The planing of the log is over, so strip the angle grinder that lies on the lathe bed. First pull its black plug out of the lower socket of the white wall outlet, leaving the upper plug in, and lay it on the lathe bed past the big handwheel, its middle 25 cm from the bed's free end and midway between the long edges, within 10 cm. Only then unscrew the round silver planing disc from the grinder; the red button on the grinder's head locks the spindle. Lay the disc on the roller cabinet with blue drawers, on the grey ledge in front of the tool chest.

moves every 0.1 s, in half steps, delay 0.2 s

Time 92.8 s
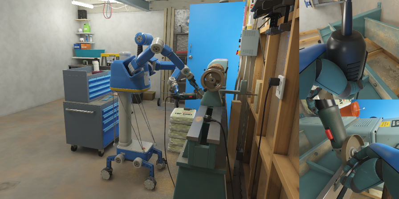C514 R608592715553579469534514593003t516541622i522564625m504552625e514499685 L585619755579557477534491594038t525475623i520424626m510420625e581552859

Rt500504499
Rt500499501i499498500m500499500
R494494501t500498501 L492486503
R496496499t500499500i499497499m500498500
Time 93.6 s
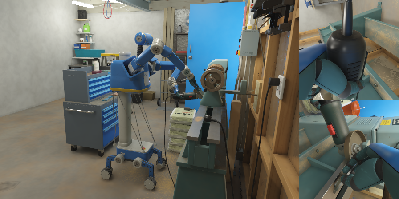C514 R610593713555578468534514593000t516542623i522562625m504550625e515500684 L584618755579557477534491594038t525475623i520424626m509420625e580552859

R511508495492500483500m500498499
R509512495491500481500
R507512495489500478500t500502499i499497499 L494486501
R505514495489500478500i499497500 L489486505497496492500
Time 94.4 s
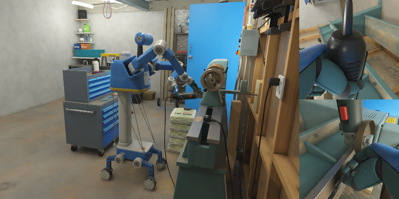C514 R615599711571557460537517591000t516543623i522561625m504549624e521503689 L583619756580557481529492595037t525475623i519424626m509420625e581554858

R495512495491500479500e513536482 L485482506495480491500
R495510495491500479500e513538482 L491484507497480492500
R494508497492500483500e510534483 L495482505497482492500
R494504499494500487500e508530487 L495482505497484492500
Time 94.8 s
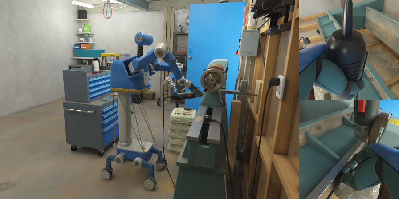C514 R616602709579544457540517590000t516543622i522561625m504549624e523509685 L582618758582556491516493599037t525475623i519424626m509420625e581558855

R496500499495500491500 L495484505497486492500e507502481
L494484503499488492500e506502483
Re503510494 L494484501499492492500
R494494501500500498500
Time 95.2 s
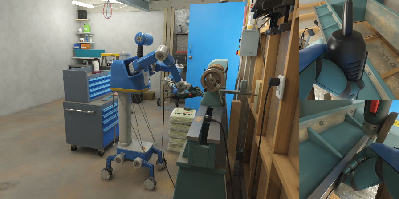C514 R616603709581538455541518590000t516543622i522561625m504548624e524512684 L582617759583556499506494600037t525475623i519424626m509420625e582559852

R494494501
hold
hold
hold
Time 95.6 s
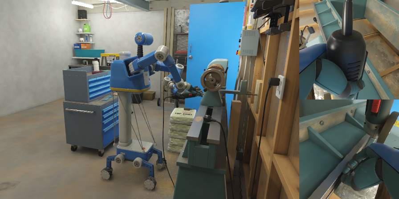C514 R616603709581537456541517590000t516543622i522561625m504548624e523513683 L582617759583556500504494600037t525475623i519424626m509420625e582560851

hold
hold
R494492501
hold
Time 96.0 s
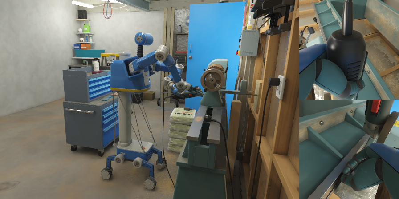C514 R616603709581538456541517590000t516543622i522561625m504548624e523513683 L582617759583556500504494600037t525475623i519424626m509420625e582560851

hold
hold
R492494503
R490494503e497508492
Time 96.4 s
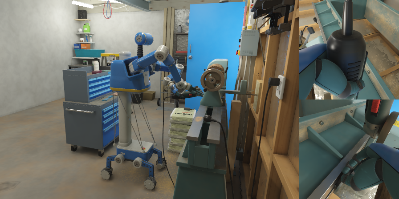C514 R616603709581538456541517590000t516543622i522561625m504548624e523513683 L582617759583556500504494600037t525475623i519424626m509420625e582560851

R486494502t499500500e494510487
R482494502t499499500i499499499m500499500e490512483
R480494501t499498501e490510483
R480494501e490512483
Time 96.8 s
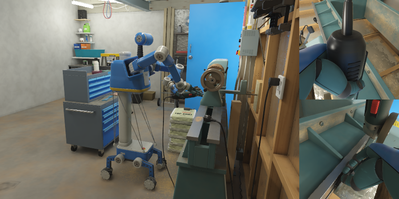C514 R615603709581538456541517590000t516542623i521561625m504548624e522514681 L582617759583556500504494600037t525475623i519424626m509420625e582560852

R482494502m500501500e492512485
Ri499500500e494512487
Rt500499500
R494494501i500499500
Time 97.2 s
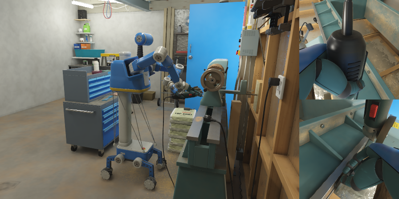C514 R613603709581538456541517590000t515541623i521562625m504549624e520515678 L582617759583556500504494600037t525475623i519424626m509420625e582560852

Ri500499500
hold
hold
L492486501497500490500
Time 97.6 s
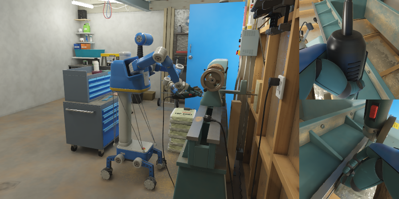C514 R612603709581538456541517590001t515540623i521562625m504549625e520515677 L582617759583556500504494600037t525475623i519424626m509420625e582560852

Rt500497501i500503501
Rt499484503i499513502m501493490 L492488501
Rt499466503i499529502m502488471
Rt500461500i496530500m503493458
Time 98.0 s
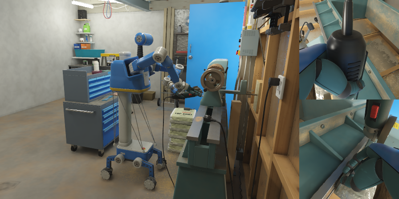C514 R612603709581537456541517590012t515530626i521571627m504544618e520515677 L582617759583556499504495600037t525475623i519424626m509420625e582561852

Rt501468498i496528497m501501466
Rt501481497i496516496m500506480
Rt500488497i497511497
Ri497506497
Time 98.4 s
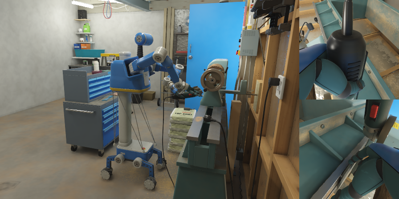C514 R612603709581537456541517590063t515494625i517602625m506542577e520515677 L582617759583556499504495600037t525475623i519424626m509420625e582561852

hold
hold
Ri499500500
Ri500497502
